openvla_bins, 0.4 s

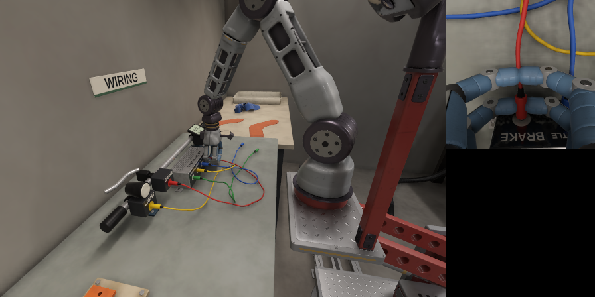R -38 56 940, 4 91 41, -24 41 -88, 0, tips 18 -6 130, 18 5 130, -18 11 128, -18 -10 128. Base. Camera 469, -3 -91 -42

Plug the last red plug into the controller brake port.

122 128 129 128 128 128 0 128 128 128 128 128 128 128 128 128 128 128 128 128 128 128
